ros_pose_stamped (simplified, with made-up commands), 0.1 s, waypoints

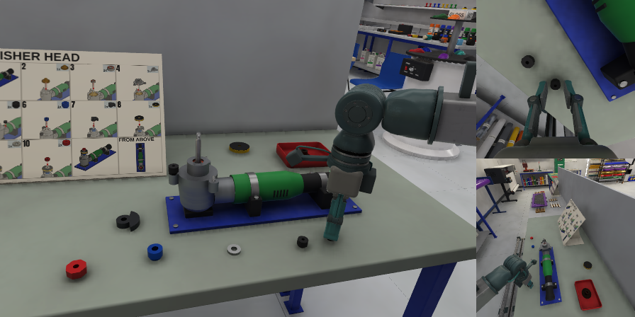R 525 -440 31, 0 0 -100, -58 -82 0, 30. Base. Camera 846 -4 403, -25 -86 -44, -97 25 7
pose: {position: {x: 0.5245, y: -0.4398, z: 0.0311}, orientation: {x: -0.953, y: 0.304, z: -0.001, w: 0.001}}
gripper: {position: 0.0298}
base: {forward: 0.0000, left: 0.0000, turn_left: 0.000}

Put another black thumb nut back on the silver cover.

pose: {position: {x: 0.5241, y: -0.4392, z: 0.0212}, orientation: {x: -0.953, y: 0.304, z: -0.001, w: 0.001}}
base: {forward: -0.0006, left: 0.0000, turn_left: 0.000}
